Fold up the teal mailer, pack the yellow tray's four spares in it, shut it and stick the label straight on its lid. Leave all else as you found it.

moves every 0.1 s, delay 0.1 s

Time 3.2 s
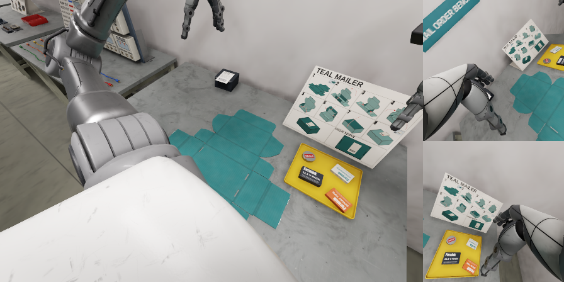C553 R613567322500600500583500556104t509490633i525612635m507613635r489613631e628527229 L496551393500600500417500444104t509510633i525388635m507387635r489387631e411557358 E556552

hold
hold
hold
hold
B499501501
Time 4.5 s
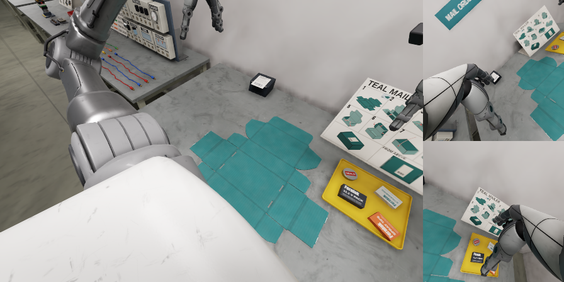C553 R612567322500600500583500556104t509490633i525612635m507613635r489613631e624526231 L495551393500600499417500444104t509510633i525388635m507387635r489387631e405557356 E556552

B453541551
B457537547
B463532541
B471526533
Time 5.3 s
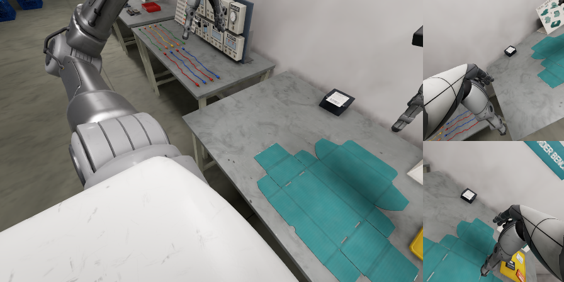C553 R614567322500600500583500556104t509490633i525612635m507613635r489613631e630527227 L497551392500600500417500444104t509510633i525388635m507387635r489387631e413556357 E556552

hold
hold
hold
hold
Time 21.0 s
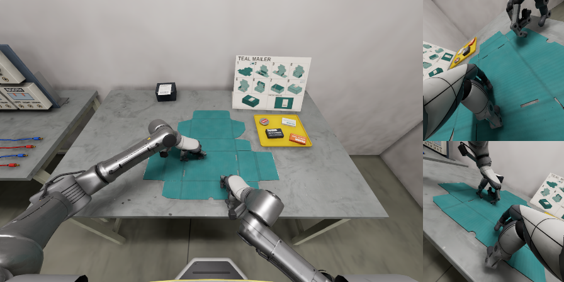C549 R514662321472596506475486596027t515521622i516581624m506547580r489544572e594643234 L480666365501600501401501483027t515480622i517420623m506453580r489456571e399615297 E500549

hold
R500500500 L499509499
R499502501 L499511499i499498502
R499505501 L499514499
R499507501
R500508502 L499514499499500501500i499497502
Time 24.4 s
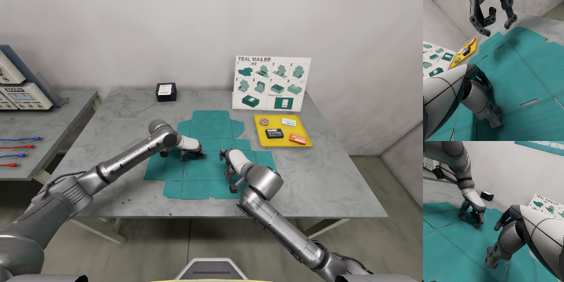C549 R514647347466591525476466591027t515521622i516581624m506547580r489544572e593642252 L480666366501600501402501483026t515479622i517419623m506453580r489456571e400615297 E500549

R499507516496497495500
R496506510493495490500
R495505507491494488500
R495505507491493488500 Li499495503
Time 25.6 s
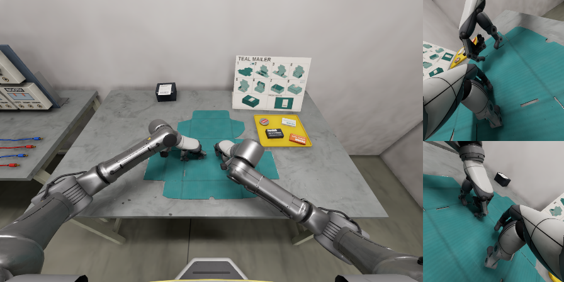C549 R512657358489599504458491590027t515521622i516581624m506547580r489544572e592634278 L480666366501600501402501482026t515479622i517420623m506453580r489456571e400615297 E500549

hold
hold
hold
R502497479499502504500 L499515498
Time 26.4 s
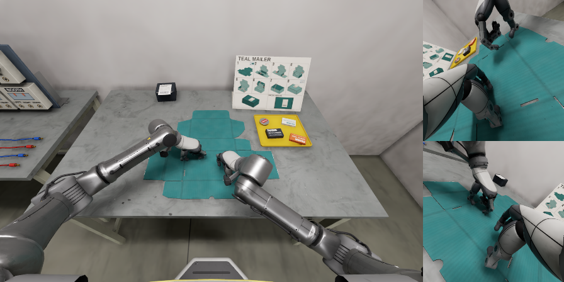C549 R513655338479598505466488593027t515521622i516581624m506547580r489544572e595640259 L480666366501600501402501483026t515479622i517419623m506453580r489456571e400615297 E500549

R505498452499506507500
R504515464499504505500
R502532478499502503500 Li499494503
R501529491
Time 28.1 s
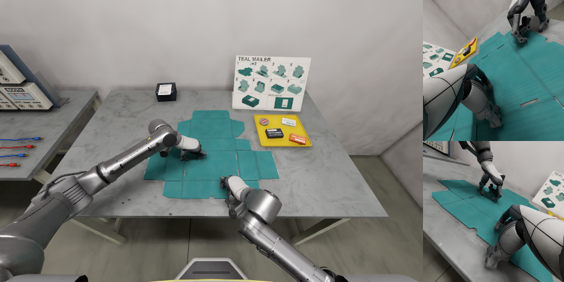C549 R514666323471596506473486595027t515521622i516581624m506547580r489544572e596642237 L480666366501600501402501483026t515479622i517419623m506453580r489456571e400615298 E500549

R499502506 Lt500500502i499493504
R499502506
R499503506
R499503506 Lt500500501
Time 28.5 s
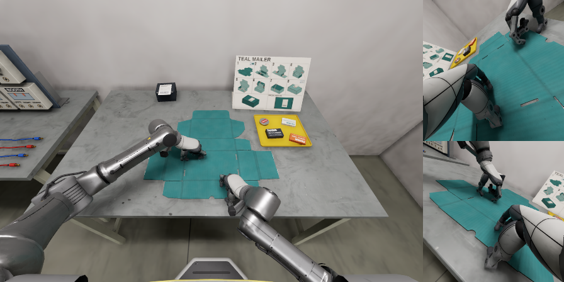C549 R514666325471596505473487595029t515519622i516581624m506547580r489544572e596642239 L480666366501600501402501483026t515479622i517419623m506453580r489456571e400616298 E500549

R499503506t500502502
R499503505
Rt501505502
Rt501507501
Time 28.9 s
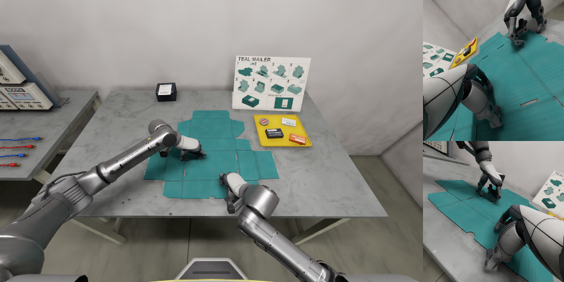C549 R514666326472596505473487595032t514516623i516581624m506547580r489544572e595642240 L480666366502600501402502483027t515479622i517420623m506453580r489456571e400616298 E500549

Rt501508501
Rt501509500
Rt501510500
Rt502510500 Li499492504
R500504504t502511500e502499500 L499517498
R499504505t502512500e502499501 L499518498
Re501500501
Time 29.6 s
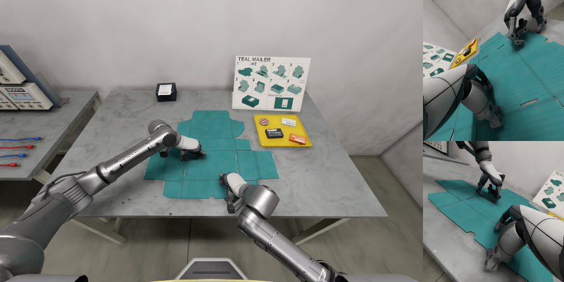C549 R514666326472596505473487596031t514516623i516581624m506547580r489544572e595642241 L480667367502600501402502483027t515479621i517420623m506453580r489456571e400616298 E500549

R499504506t502513499 Lt500499502
Rt502514499
Rt503515499
R499503506t503516499
R499502506t503517498
R499500506t503518498 Li499491504
R499499506t503519497
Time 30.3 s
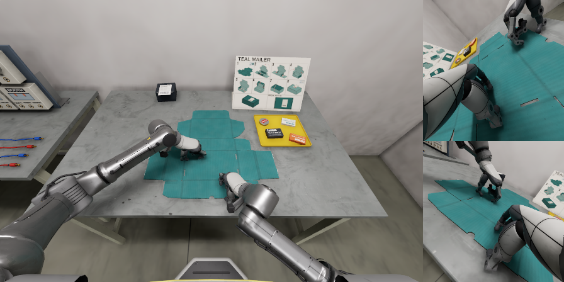C549 R513666327472596505473487596032t514516623i516581624m506547580r489544572e595642241 L480666367502600501402502483027t515479622i517420623m506453580r489456571e400616298 E500549

R499497506t503520497
R499495506t504521496
R498495505 Lt500499502
R498495505t504522495
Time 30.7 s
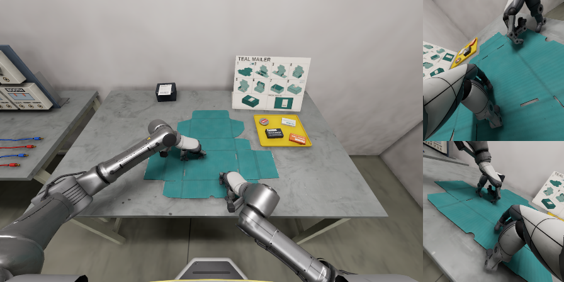C549 R514664327472596505473487595031t514517624i516581624m506547580r489544572e596642241 L480666367502600501402502482026t515479622i517419623m506453580r489456571e400616298 E500549

Rt504522495
R498498506t504523494
hold
hold
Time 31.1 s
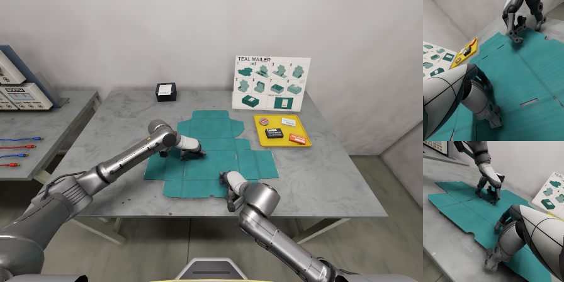C549 R514664327472596505473487595030t514517623i516581624m506547580r489544572e596642242 L480666367502600501402502482026t515479622i517419623m506453580r489456571e399616298 E500549

R498495506502500501500t504522494
R499491506503500501500
R499485508505500502500t504522494
R498479511507500503500
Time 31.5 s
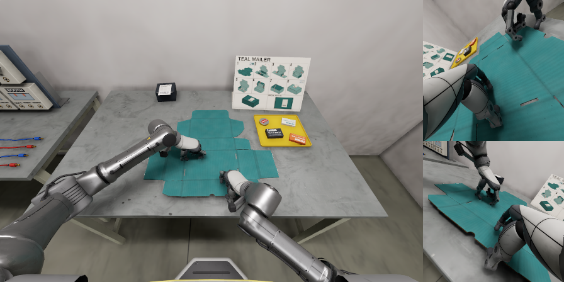C549 R514660327470595508473483595029t514519622i516581624m506547580r489544572e596642241 L480666367502600501402502482026t515479622i517419623m506453580r489456571e400616298 E500549

R498477515509500503500
R498478518509500503500
R499481519509500502500t503517496
R499485521508500502500t502514498
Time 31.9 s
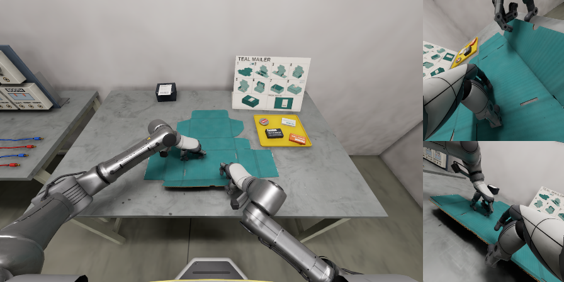C549 R514651333467592520474471592018t517530619i516581624m506547580r489544572e596642243 L480666367502600501402502482026t515478622i516419623m506453580r489456571e400616298 E500549

R500488523506500502500t501507499
R501490525t500502500
R502493526t500499501e502496525
R502498526t499498501e503495524
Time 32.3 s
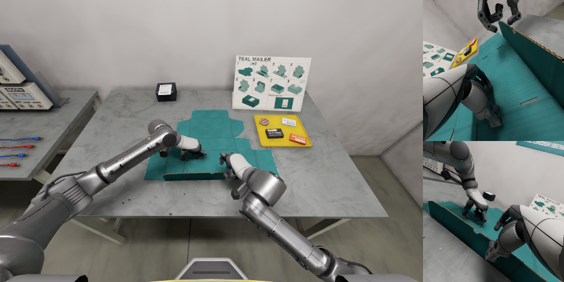C549 R514647342465591524474466590016t517532619i516581624m506547580r489544572e596641250 L480666366502600501402502482026t515478622i516418623m506453580r489456571e400616297 E500549

R503504525t499496502 Li499493504
R503508524499500499500t499495502 Lt500501502
R500508518496497495500t499494502
R496507511493495490500t499495501
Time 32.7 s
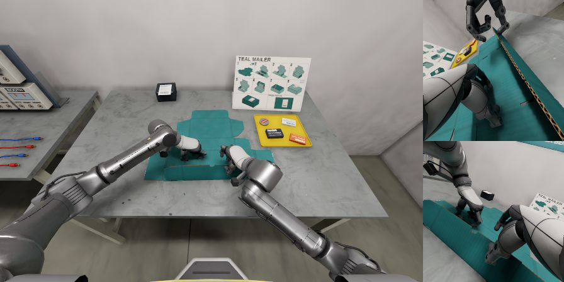C549 R514649351468592521472469591021t516527621i516581624m506547580r489544572e597639260 L480667366502600501402502482026t515478622i516419623m506453580r489456571e400616297 E500549

R495507508492494488500t499494501
R495506508491493487500t499496501
R496506509492493488500
R496507511493495491500
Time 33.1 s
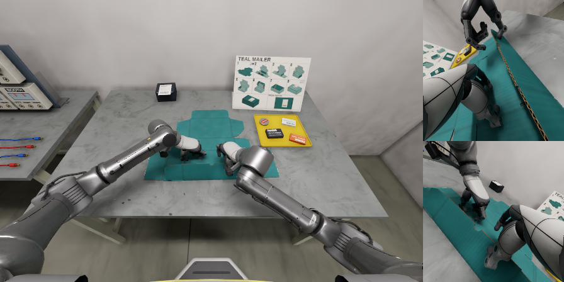C549 R513651354483598508460486590029t515519622i516581624m506547580r489544572e597634275 L480667366502600501402502482026t515479621i516419623m506453580r489456571e400616297 E500549

R498510514496497495500 Lt500501502i499493505
R499513515t500502500
R500512511t500503500
R501509505500500500500t501504500
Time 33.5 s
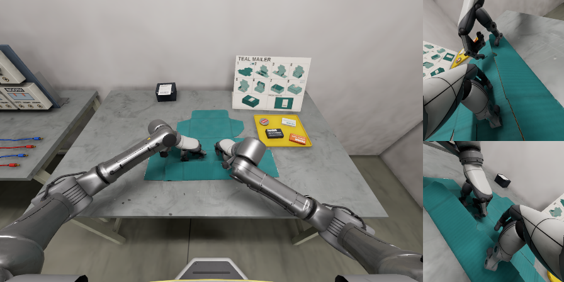C549 R512655358488599504457491590031t514517622i516581624m506547580r489544572e595632281 L480666366502600501402502482026t515479622i517419624m506453580r489456571e400616297 E500549

R501510502 Li499493504
R501511502t501506501
R501511502t501506502
Rt501507502
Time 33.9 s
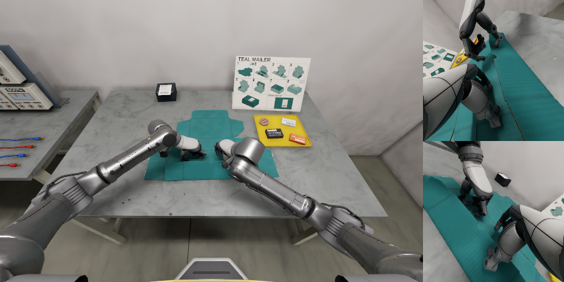C549 R512657359488599503457492590030t515518620i516581624m506547580r489544572e595632282 L480667367502600501402502482026t515479622i516419624m506453580r489456571e400616298 E500549

R500509502t501507503
hold
Rt501507503
Rt501507503
Rt501508503
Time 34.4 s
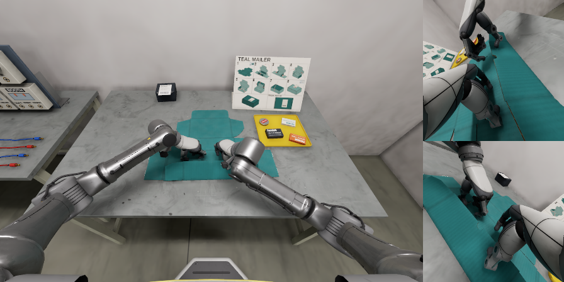C549 R512656359489599503457492590029t515519621i516581624m506547580r489544572e595632282 L480667367502600501402502482026t515479622i516419624m506453580r489456571e400616298 E500549

Rt501508503
Rt501508503
Rt501508503
hold
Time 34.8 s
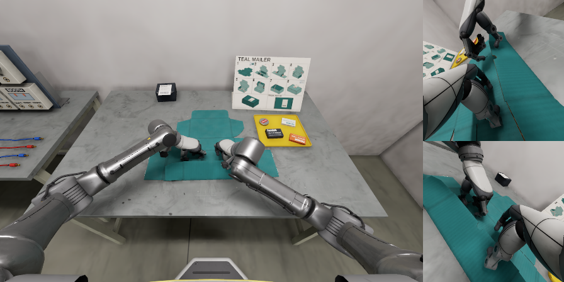C549 R512656359489599503457492590028t515520622i516581624m506547580r489544572e595632282 L480667367502600501402502482026t515479622i516419624m506453580r489456571e400616298 E500549

hold
hold
Rt501508502
Lt499501502
Rt501509502
hold
hold
Li500493503
Lt500502502
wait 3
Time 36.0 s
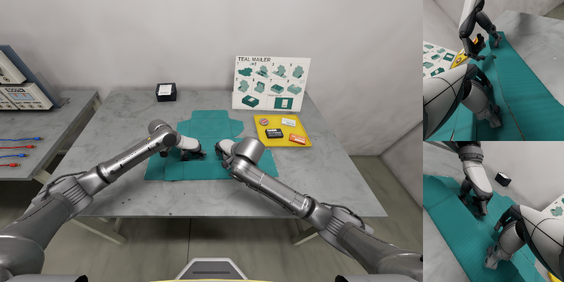C549 R512656359489599503457492590028t515520623i516581624m506547580r489544572e595632282 L480667367502600501402502482026t515479622i517419623m506453580r489456571e400616298 E500549

Rt501509501
hold
hold
Rt501509501
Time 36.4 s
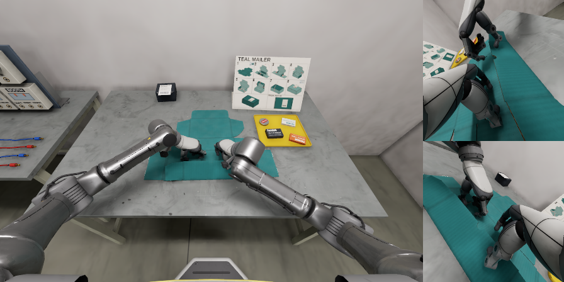C549 R512656359489599503457492590027t515520622i516581624m506547580r489544572e595632282 L480667367501600501402502482026t515479622i517419623m506453580r489456571e400616298 E500549

hold
Rt501510501
hold
hold
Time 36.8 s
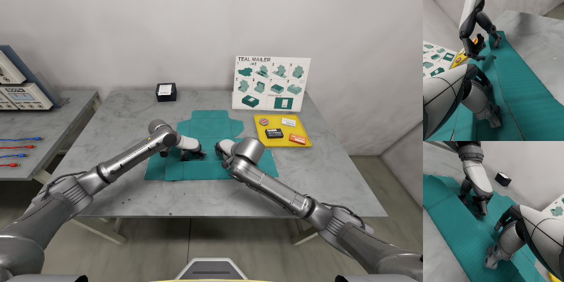C549 R512657359489599503457492590027t515521622i516581624m506547580r489544572e595632282 L480667367501600501402502482026t515479622i517419623m506453580r489456571e400616298 E500549

hold
R499499498501499501500
R499490493
R500487486501499501500t501507500 Li499493504
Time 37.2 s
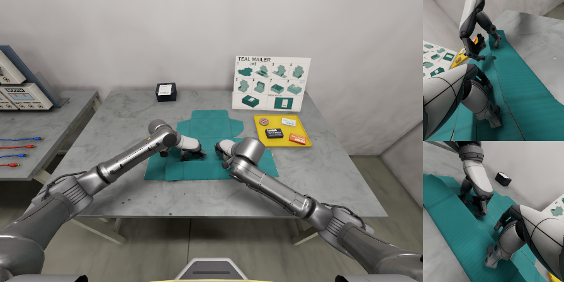C549 R512655358489599503456492589024t515524624i516581624m506547580r489544572e596632281 L480667367501600501402502482026t515479621i517419623m506453580r489456571e400616297 E500549

R501488479
R501492474t500500499
R501492475500499500500t500498499
R503479487499493501500t499496499e515490506
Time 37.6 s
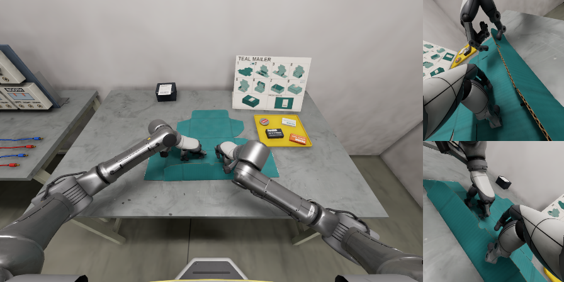C549 R513651348488599504456491589020t516528623i516581624m506547580r489544572e598633276 L480667366502600501402502482027t515479621i517419623m506453580r489456571e400616297 E500549

R508466502499487501500t499496499
R518474519498483503500t499496499 Li499494505
R527490532498481504500t499496500 L499518496
R532499539498481506500
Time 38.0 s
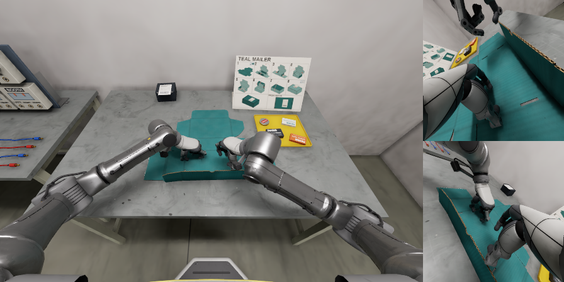C549 R518641351485599500440491579025t515523622i516581624m506547580r489544572e610621285 L481667366502600501402502482027t515479621i517419623m506453580r489456571e400616297 E500549

R533501541498482506500
R533502541498482506500
R532504541498482506500e510467525 Li500492504
R530512541497481505500e496476528
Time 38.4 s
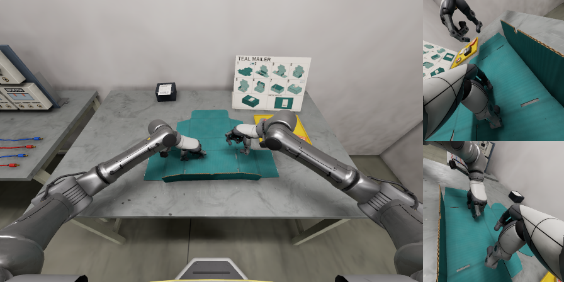C549 R531642368479598492421488560027t515521622i516581624m506547580r489544572e619606294 L480666366502600501402502482027t515480622i517420623m506453580r489456571e399616297 E500549

R528521541497481503500
R526526541498482502500
R524529539498482501500
R520534531499485500500 Lt500501502i500491505
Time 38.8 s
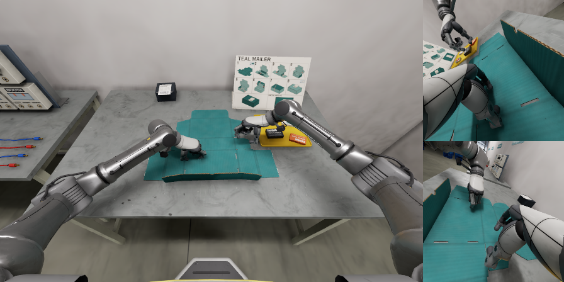C549 R542651384478596482408486537027t515521622i516581624m506547580r489544572e607599309 L480666366502600501402502482027t515480622i517420623m506453580r489456571e399616296 E500549

R515537523499488500500
R509528513499493499500 Lt500500502
hold
R502503500501500498500 Li499491504
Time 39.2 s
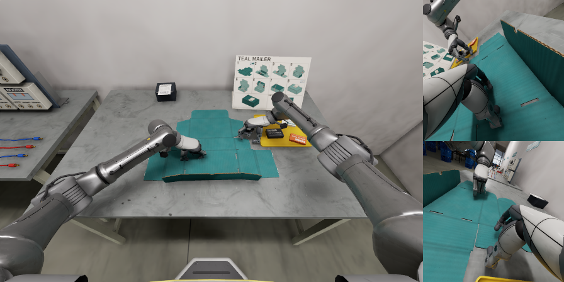C549 R548663392479595477404485523027t515521622i516581624m506547580r489544572e593596319 L481666366502600501402502482027t515479621i517420623m506453580r489456571e400616296 E500549

hold
R501501500
R500500501500500499500
R500501501501500498500 L499517496
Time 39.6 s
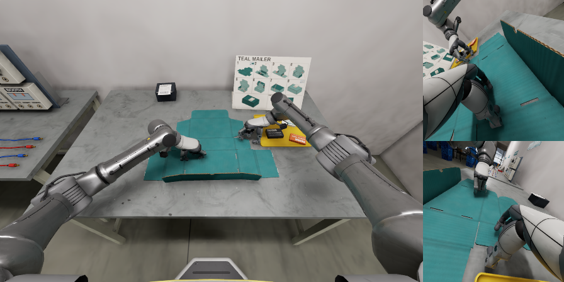C549 R548663392480595478404486523027t515521622i516581624m506547580r489544572e593596319 L480666366502600501402502482026t515479621i517419623m506453580r489456571e399616296 E500549

R500504501
R499507500
R498508500
R498508500
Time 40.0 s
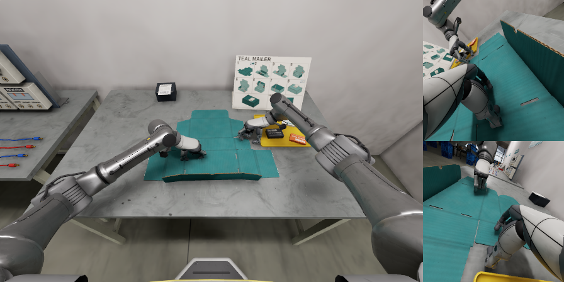C549 R548665392482596479404487523027t515521622i516581624m506547580r489544572e592597319 L480666366502600501402502482026t515479621i517419623m506453580r489456571e399616296 E500549

R498505500
R497503499
R496503499
R495503499 Li500491504
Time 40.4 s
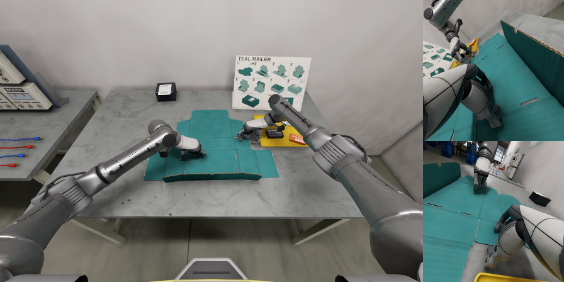C549 R547666393482596479404487523027t515521622i516581624m506547580r489544572e591597319 L480666366502600501402502482026t515479622i517419623m506453580r489456571e400616296 E500549

R494503498
R493503497
R493503498t500499501
R494503498
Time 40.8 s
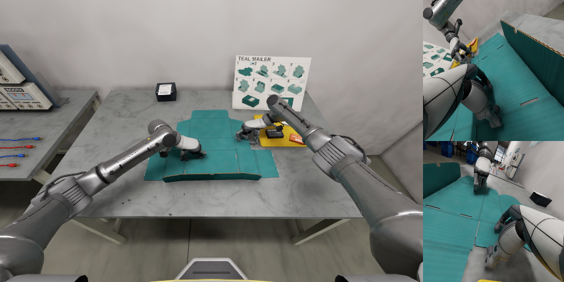C549 R545666392482596479403487523028t515520621i516581624m506547580r489544572e591598319 L480666366502600501402502482026t515479621i517419623m506453580r489456571e400616296 E500549

R495503498t500501502
Rt500503502
Rt500504502
Rt501505501
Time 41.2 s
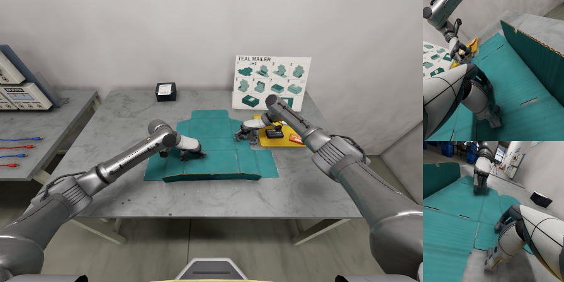C549 R544666392483596479403488523031t514517622i516581624m506547580r489544572e591598319 L480666366502600501402502482026t515479621i517419623m506453580r489456571e399616296 E500549

R497502498t501506501
R497500497t501507501
R496497498
R496495498t501509500
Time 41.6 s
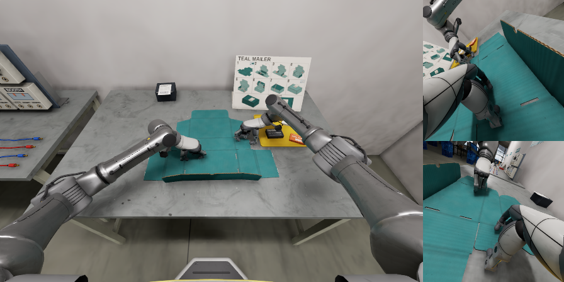C549 R544665392483596479403488523031t514517624i516581624m506547580r489544572e592598318 L480666366502600501402502482026t515479621i517419623m506453580r489456571e399616296 E500549

R496492499500501502500t502510499
R496491499500501503500t502511498
R494488499500500505500t502512497 Li500490505
R491484498501500507500t502512497
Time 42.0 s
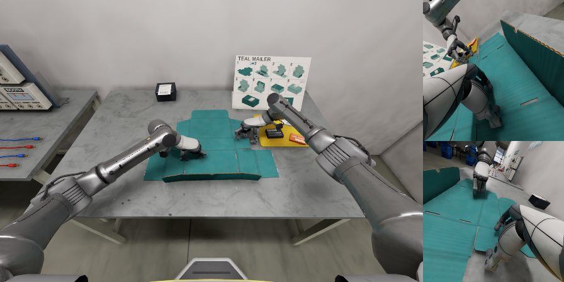C549 R543661392479596479404484523032t514516624i516581624m506547580r489544572e594598317 L480666366502600501402502482026t515479622i517419623m506453580r489456571e399616296 E500549

R488481498502500509500t502513497 Li499490505
R486482498502500510500t503515497
R483484498502500510500t503516497
R480487498501500509500t503517498
